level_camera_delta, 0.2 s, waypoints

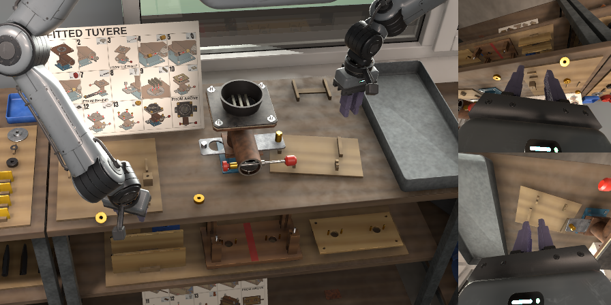R 345 1077 1291, 0 100 0, -91 0 -41, 18. L -180 1182 1022, 2 91 41, -97 -8 23, 43. Base. Camera 2075, 3 69 72, 100 -4 0

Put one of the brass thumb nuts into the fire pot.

R500500500 L469508504504483496500 B500500500
